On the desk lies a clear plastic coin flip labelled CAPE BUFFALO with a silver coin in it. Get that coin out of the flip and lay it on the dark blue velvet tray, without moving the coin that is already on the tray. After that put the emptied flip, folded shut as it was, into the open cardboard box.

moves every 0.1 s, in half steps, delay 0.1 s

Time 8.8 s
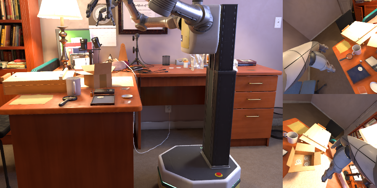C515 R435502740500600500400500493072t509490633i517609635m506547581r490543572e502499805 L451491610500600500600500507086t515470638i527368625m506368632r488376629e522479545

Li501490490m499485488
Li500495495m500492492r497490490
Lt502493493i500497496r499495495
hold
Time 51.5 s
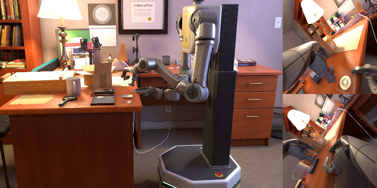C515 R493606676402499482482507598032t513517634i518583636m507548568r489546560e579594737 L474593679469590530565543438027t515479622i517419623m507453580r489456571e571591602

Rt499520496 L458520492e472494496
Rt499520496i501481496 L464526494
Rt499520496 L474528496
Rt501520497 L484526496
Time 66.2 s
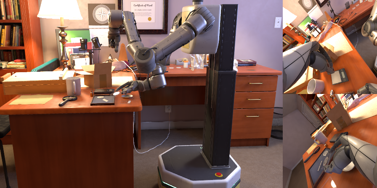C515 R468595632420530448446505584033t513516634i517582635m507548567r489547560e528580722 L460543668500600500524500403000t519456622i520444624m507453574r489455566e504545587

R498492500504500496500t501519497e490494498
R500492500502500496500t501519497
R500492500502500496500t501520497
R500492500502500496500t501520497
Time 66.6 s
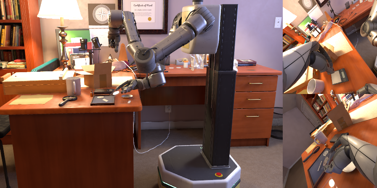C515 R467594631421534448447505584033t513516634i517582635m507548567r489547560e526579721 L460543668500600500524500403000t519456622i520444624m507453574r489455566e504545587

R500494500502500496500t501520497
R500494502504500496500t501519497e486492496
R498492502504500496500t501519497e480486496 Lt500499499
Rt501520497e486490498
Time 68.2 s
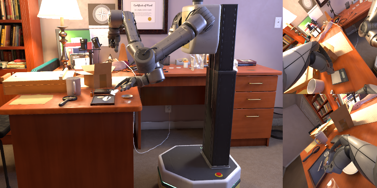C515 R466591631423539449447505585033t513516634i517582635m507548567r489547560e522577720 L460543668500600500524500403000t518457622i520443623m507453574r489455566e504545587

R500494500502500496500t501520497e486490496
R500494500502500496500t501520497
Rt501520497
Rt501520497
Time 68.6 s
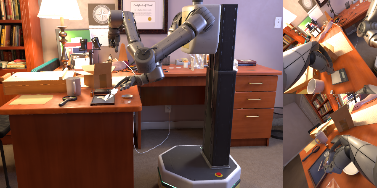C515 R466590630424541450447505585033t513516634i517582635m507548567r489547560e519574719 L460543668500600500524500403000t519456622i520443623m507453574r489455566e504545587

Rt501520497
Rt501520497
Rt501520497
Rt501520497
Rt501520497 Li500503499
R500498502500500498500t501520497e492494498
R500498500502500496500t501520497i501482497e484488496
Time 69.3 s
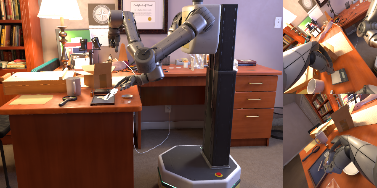C515 R466590630424542450447505585033t513516634i517582635m507548567r489547560e519574719 L460543668500600500524500403000t519456622i520443623m507453574r489455566e504545587

R498498500504500496500t501520497
R498496500504500496500t501520497 Li500502499
R500494500502500496500t501519497e488490496
R500492500502500496500t501519497e482486496
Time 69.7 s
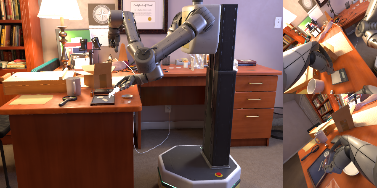C515 R465590630425545451447504585033t513516634i516582635m507548567r489547560e517573718 L460543668500600500524500403000t519457622i520444624m507453573r489455566e504545587

R498494500502500496500t501519497e486488496
R498494500504500496500t501519497
R498494500504500494500t501519497e488490494
R498492500t501519497e484486494
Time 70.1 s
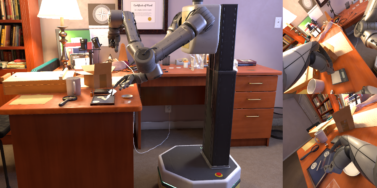C515 R465589630427548452447504585033t513516634i516582635m507548567r489547560e514570717 L460543668500600500524500403000t519457622i520444624m507453573r489455566e504545587

R498492500502500496500t501519497e480482494
R498494500504500496500t501519497e482482494
Rt501519497e490490496
R502496500500500498500t501519497
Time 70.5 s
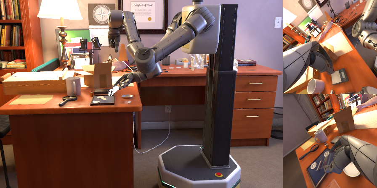C515 R464588629428551453447504585033t513516634i516582635m507548567r489547560e510567716 L460543668500600500524500403000t519457622i520444624m507453573r489455566e504545587

Rt501519497
Rt500519497
Rt500519497
Rt500519497
R504496504498500502500t500519497
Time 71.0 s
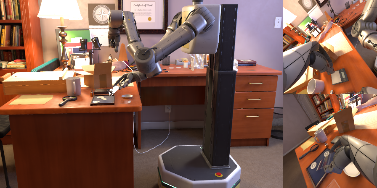C515 R464588629429553453448504585033t513516634i516582635m507548567r489547560e510567716 L460543668500600500524500403000t519457622i520444624m507453573r489455566e504545587

R512490510494500508500t500519497e512514512
R522482516490500516500t500518497e528530522
R532474524486502524500t500518497e546544528
R540472532482506530500t500518497e562552530
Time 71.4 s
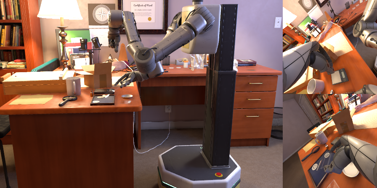C515 R467585631425544451447505585033t513516634i516582635m507548567r489547560e513570718 L460543668500600500524500403000t519457622i520444624m507453573r489455566e504545587

R546482544484512532500t500518497i503482497e576554528
R552492552488520530500t500518497e586554524
R554500556490524528500t499518497e596552516
R554504558490526526500t499518497e602546514
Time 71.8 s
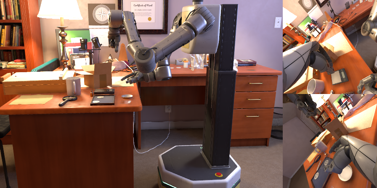C515 R475581639415525454453503588033t513516634i517582636m507548567r489547560e529581725 L460543668500600500524500403000t519457622i520444624m507453573r489455566e504545587

R554506560490526526500t500518497e606540510
R554506560492528526500t500518497e606532506 L502502502
R554506560492528526500t500518497i501483497e604526502 L506526506
R552506560492528526500t500517497e588518502 L510552510
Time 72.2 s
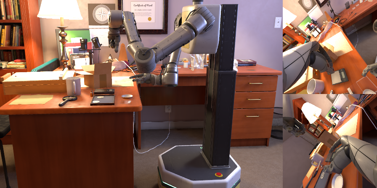C515 R487582654404504473473502596033t513516634i517582636m507548567r489547560e551590727 L460544668500600500524500403000t519457622i520444624m507453573r489455566e504545587

R548512558492526528500t500517498e570510504 L514576514
R542520554492522530500t500517498e562506502 L514588518
R532534550492518532500t500518498e552504502 L516596518
R522548544492512534500t500518497e534502498 L518594518
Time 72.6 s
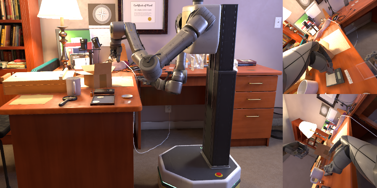C515 R496585667402482490489504599033t513516634i517582636m507548567r489547560e568593729 L462562671500600500524500403000t519457622i520444624m507453573r489455566e511554587

R510560536494506534500t500518497 L516586514
R502564530496502534500t500518497e468498496 L514580510
R496558524498502530500t500517497e456496490 L512572506
R496546520498502522500t500517497e476496482 L510562504
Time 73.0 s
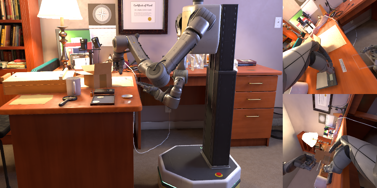C515 R499595674409460494491506599033t513516634i517582636m507548567r489547560e569593729 L465579673500600500524500403000t519457622i520444624m507453573r489455566e520564588

R498524510498500512500t500517497e496498484 L510550502
R502506504t500518498 L508540502
Rt500518498 L506522502
Rt500518498
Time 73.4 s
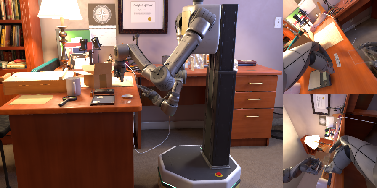C515 R498601676414450495491505599033t513516634i517582636m507548567r489547560e567592726 L467591674500600500524500403000t519457622i520444624m507453573r489455566e526569589

Rt500518497
Rt500518497 Li500501499
Rt500518497
Rt500517497
Rt500517497 L506504502i501502499
Rt500517497 L514516502
Rt500518498 L520518502
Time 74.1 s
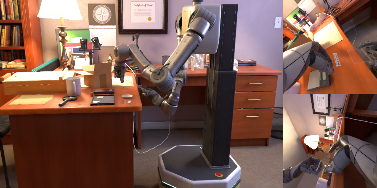C515 R498601676413450495491506599033t513516634i517582636m507548567r489547560e567592727 L467592673500600500524500403000t519456622i520443623m507453573r489455566e527569588

Rt501518498 L518510502
Rt501518498 L516492504
Rt501518497 L516472504
Rt501517497 L520460502
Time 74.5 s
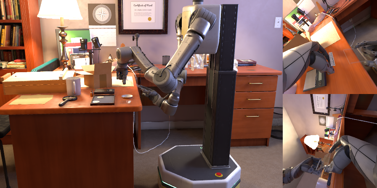C515 R498601676413450495491505599033t513516634i517582636m507548567r489547560e567592727 L470595674500600500524500403000t519456622i520443623m507453573r489455566e529571588

Rt501518497 L528458502
Rt501517497 L536462504
Rt501518498 L542468504
R502500502500500496500t501517498 L544482504e516510500
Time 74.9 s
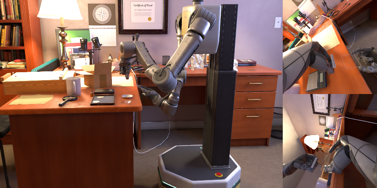C515 R498601676413450495491505599033t513516634i517582636m507548567r489547560e567592727 L475587674499600500524501403000t519456622i520443623m507453573r489455566e529570587

R502502502500500488500t501518498e500500508 L542498504
R504504502502500480500t501518497 L538514506
R504506500502500474500t501518497e532504510 L532530504
R504506500502500470500t501518497e546504506 L526540504
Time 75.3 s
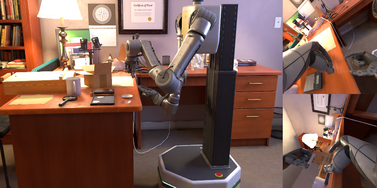C515 R498602677411456495491506599033t513516634i517582636m507548567r489547560e568593728 L484584675499600500524501403000t519456622i520443623m507453573r489455566e533573586

R504506500502500470500t501517497e552502504 L524546502
R502506502502500472500t501517498e548500502 L518546502
R502506502502500474500t501517498 L514546502
R502504502502500476500t501518498 L510542502i500503499
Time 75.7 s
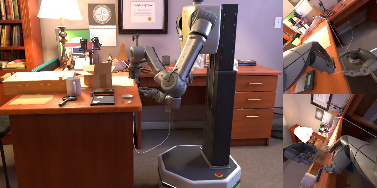C515 R498605676402479494493506600033t513516634i517582636m507548567r489547560e578593729 L490595675500600500524500403000t519456622i520443623m507453573r489455566e541577586

R502504502502500480500t501518497i501483497 L506534502
R502504502500500486500t501518497 L504528502
R500500500500500494500t501518497 L502524502
Rt501517497 L502518500i500502499
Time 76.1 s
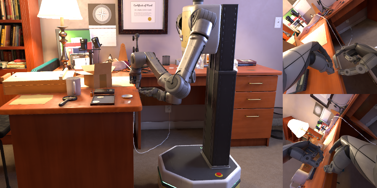C515 R498606677400494494494506600033t513516634i517582636m507548567r489547560e582593730 L491603675500600500524500403000t519456622i520444624m507453573r489455566e545579585

Rt501518497 L502514500
Rt501516498 L502516500t501493498i501505498
R502498502500500500500t500511499i501489498 L502514502t502489496i502510494m500500498r500500498
Rt500508499i501491498 L502508502t502488496i502511494m500500497r500499497
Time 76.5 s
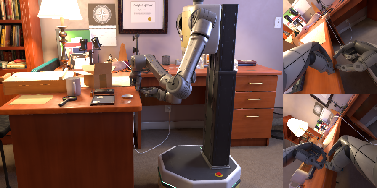C515 R498606676400495494494506600009t516532632i518566633m507548567r489547560e582593730 L491606675500600500524500403000t519456622i520444623m507453573r489455566e547580585

Rt498492502i498507503m500499513r500496511 L502506502m500500497
Rt499493503i498508504 Lm500499497r500499497
Rt499496502i498505503 Lt501489496i499511495
Rt501503501i500497501r500500503 L502498502t501489496m500499498r500499498
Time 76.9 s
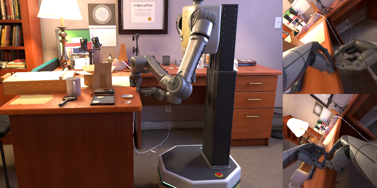C515 R498606676400495494494506600011t515530633i517568635m507547577r489543568e583593730 L491608675500600500524500403000t519455622i523445623m507453570r489454563e547580586

Rt501506500i501494500 Lt501489496
Rt501505500i501494500 Lt501488495i501511494
Rt501505500i501494500 Lt501488495
Ri500494500 Lt501488495
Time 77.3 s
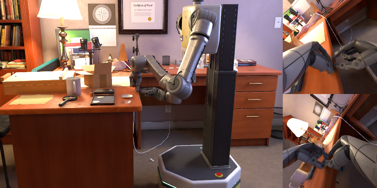C515 R498607676400495494494506600004t516535634i517563636m507547580r489543571e583593730 L491607676500600500524500403000t519455622i520445623m507452568r489453561e547580586

Rt500504500i500494499 Lt502489495i501510494
Rt500504500i500495499 Lt501494497i501506496m500499498r500499498
Rt501504500 L500502500t500499499i500501499 E500504
Rt501504500i500499500 Li500500499m500500502r500501501 E500524
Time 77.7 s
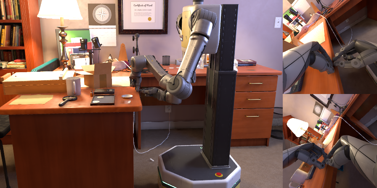C515 R498606676400495494494506600000t517539634i518557636m507547580r489543571e583593730 L491607676500600500524500403000t519455622i520445623m507452568r489453561e547580586

Rt501504500 Lm500501504r500502504 E500554
Rt501505500 Lt500498499m500502505r500502505 E500581
Rt500504499i501495499 Lm500501504 E500591
Rt501511496i502488496m500500497r500500497 Lr500501502 E500580
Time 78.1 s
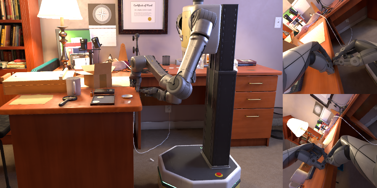C515 R498606676400495494494506600000t517542635i518556636m507547580r489543571e583593730 L491608675500600500524500403000t519457622i520444622m507452570r489454562e547580586

Rt502517493i504481492 E500551
Rt502518493m500500496r500500497 Lt500499500m500500501
Rt503516494m500500497r500500497
Rt503516493i503484493m500500497r500500497 Li501500500
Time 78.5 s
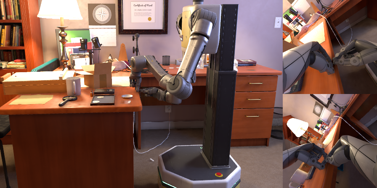C515 R498606676400495494494506600000t517544634i518554635m507547577r489543568e583593730 L491608675500600500524500403000t519457621i520444622m507453573r489455565e547580586

Rt503515493i503485493m500500497r500500497
Rm500500497r500501497 Lr500500501
Rt503514494m500500497r500501497
Rt502509496i501490496m500500497r500501497 L502498502t501494498i500505498m500500501e492492492
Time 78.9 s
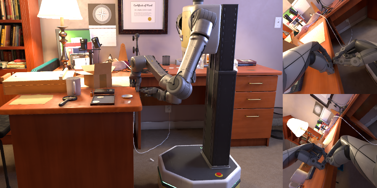C515 R498607676400495494494506600000t518544633i520554635m507547573r489544565e583593730 L491608675500600500524500403000t518457622i521443622m507453573r489456565e547580586

Rt500500499i499500500m500500497r500501497 Lt503485493i502514492e460462458
Rt500500499m500501498r500501499 Lt505477488i504522485m500500498r500499498e430430432
Rm500501500r500501501 Lt505475486i505524483m500500497r500499497e416412430
Rm500500502r500500503 Lt506474486i506524482m500500497e414404440
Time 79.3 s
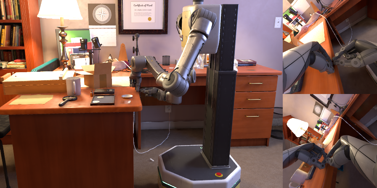C515 R498606676400495494494506600000t517542633i519555635m507548570r489545561e583593730 L491608676499600500524500403000t519455621i520445622m507453573r489455565e539572578

Rm500499503 Lm500500497r500499497e418400454
Rr500499502 L502498502i506524482m500499498e420398468
Rt499496501i499503501m500499509r500498508 Lm500499498r500499498e424398482
Rt499497501 Lt505477488i505522485m500499498r500499498e428400492
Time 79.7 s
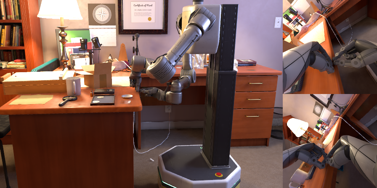C515 R498606676400495494494506600000t517542633i519556635m507547572r489545564e583593730 L491608676499600500524500403000t519454621i520445622m507453569r489454561e521551568

Rt500498501i500501501 Lt504483492i504517489m500499497r500499498e434404502
Rt500501501i500499500 Lt502488495i503511493r500499498e438408512
Rt500502500 Lt501495498i502505497m500499497r500499498e444414518
Rt501503500i500499500 Lt500501500i501499500m500499497r500499498e450420524
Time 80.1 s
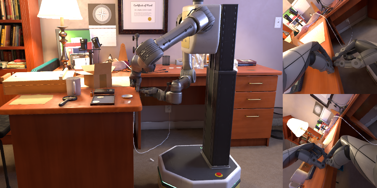C515 R498606676400495494494506600000t517539634i518558636m507547580r489543571e583593730 L491608676499600500524500403000t519455621i520445622m507451567r489453559e507531568

Rt501504500 Lt500502500i501498500m500500501r500500501e454424530
Ri500499500 Lm500501505r500501503e460434534
Rt501503500 Lm500502507r500502505e464440538
Rt501508497i501489496m500500499r500500499 Lt501494498i501505497m499501506r500502505e468444538
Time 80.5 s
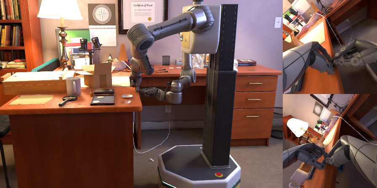C515 R498607676400495494494506600000t517543634i518557636m507547580r489543572e583593730 L491608675499600500524500403000t518457621i521443622m507451567r489453559e497515574

Rt503525489i505473487m500500497r500500497 Lt503484492i503515490e472448536
Rt502516494i503482493m500500496 Lt505475486i505523482m499500500r500500501e476456536
Rt502508497i502491497r500500497 Lt499508502i499492503m500501503r500501502e478458538
Rt500499499i500501500m500500499r500500499 L502482500t499506503i500494504m500501508r500502507e484454528
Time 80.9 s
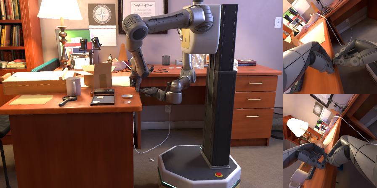C515 R498607676400495494494506600000t517544634i518554635m507547578r489543569e583593730 L491608676499600500524501403000t519455619i520445620m507452572r489455564e491505582

R502498502t496478501i498525503m500500502r500500501 L502464500t499507503e492454512
R516496514t494461500i498542502m500500504r500500503 L506448484t500502501i500497501
R536492528t494462499i498545500 L512436462t500499500i500501500
R552488544500500498500i499529497 L518434438
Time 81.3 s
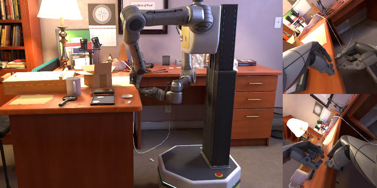C515 R499606678400495494494506600018t514524635i517572639m507547578r489543569e584593731 L491601674499600500524500403000t518461622i520439624m507453580r489457571e490494584

R558488558502498496500i500514497 L522440422t500498500
R548494572506494490500t500498500i500507497e542490584 L524448414t500497500i499503500
R532500582508490480500e534484600 L528454410
R518506584510488472500e528480602 L532464408t501497500
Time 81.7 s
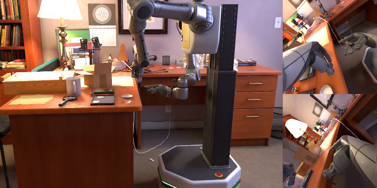C515 R510605689400500492492504600055t510501633i516598638m507547580r489543571e594592746 L495588658499600501524501403000t518459622i520440624m507453580r489457571e499481567

R510506582512488470500t500501500i500501499e522476598 L538476406t501493497i501506495r500500499
R506506580514488470500e516472594 L544492406t504483492i504516489m500500497r500500497
R506508580512488470500e510466594 L548504406t505477488i505521484
R506508580512488470500e502460594 L552512408t503485492i503515490m500500496r500500497
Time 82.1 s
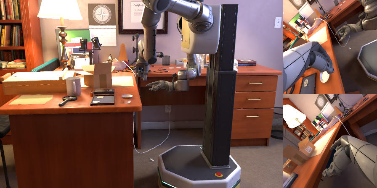C515 R513607707404524483482498598055t511502634i516600636m507547580r489543571e599586768 L503582638499600501524501403000t519454621i520443622m507453579r489457570e517475549

R506506578512488470500e496456594 L554516410t502492496i503509494m500500497r500500497
R506508580512486470500 L554520408t500498499i501503498m500500497r500500497
R506508580514486470500 L554520408t499504501i498497501m500500497r500499497
R506512582514488470500 L554518410m500500497r500499497
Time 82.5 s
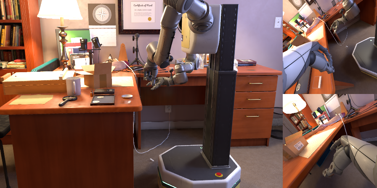C515 R514610722413544478473495596055t511502634i516600636m507547580r489543571e599576789 L513585620499600501524501403000t519454620i523444622m507453575r489457566e540476534

R506518584512488470500 L552518412m500500497r500499498e616510466
R506528586512488470500 L546516422t501493497i501507496m500499499r500499500e606514476
R506536588512488470500 L538514432t504482492i504517489
R508544590512488472500 L524508458t505475487i505523483m500499499r500499499
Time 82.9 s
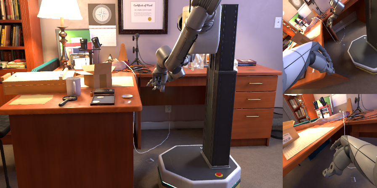C515 R516615742430566475460493592055t511502634i516600636m507547580r489543571e594562808 L525589599499600501524501403000t519456621i520442622m507453571r489455563e566478527

R510552586510490474500 Lt504481490i505518487m500500497r500499497
R510558582508492478500e468444542 L502500500t502487494i503512492m500500497
R510562580508492480500 Lt501494497i502507496m500500497r500499497
R512564576508492480500 Lt500499500i501501500m500499497r500499497
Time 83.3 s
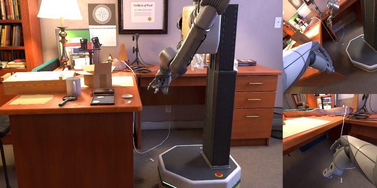C515 R518625758444579475453495588055t511502634i516600636m507547580r489543571e587547821 L528590593500600500524501403000t519453619i520444621m507452569r489454562e571478526

R514566572508494482500 Lt499505502i500495502m500499497
R514566572508494484500 Lt499505502m500499500r500500501
R512568572506494484500 Lt499504501m500500504r500501503
R512568574506492484500 Lt501493497i501508496m500501506r500502505
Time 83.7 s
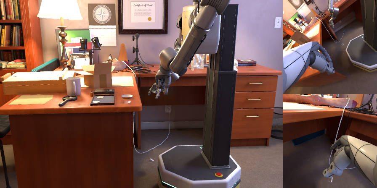C515 R521642776458588477447496585055t511502634i516600636m507547580r489543571e583541824 L528590593500600500524500403000t518457621i520440622m507451566r489453559e571478526

R514566572506492482500 Lt504481491i504519489
R512558564506494484500 Lt505474486i505525483m500500501r500500501
R508548550506496488500 Lt504481490i505518488m500500497r500499497
R506528530504498492500 Lt502487494i503512493r500499497
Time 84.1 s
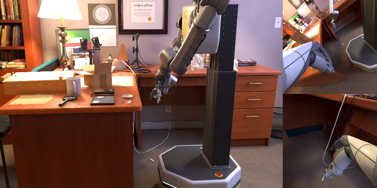C515 R524657792470593479442500581055t511502634i516600636m507547580r489543571e580540825 L528590593500600500524500403000t519454620i520444620m507452571r489455563e571478526

R504508512 Lt501493497i502506497m500500497r500499497
R502500502 Lt500499499i501500500m500499497r500499497
Lt499505502i500495503m500499497
Li499495502m500499500r500500501
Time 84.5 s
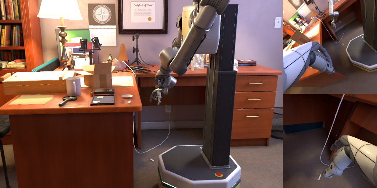C515 R525661796473594480441500581055t511502634i516600636m507547580r489543571e579541825 L528590593500600500524500403000t519455620i521444620m507452567r489454559e571478526

Lm500501504r500501504
Lt501493497i501507496m500501506r500502505
R500498498 Lt504481491i504519489
Lt506474486i505525483m500500501r500500501
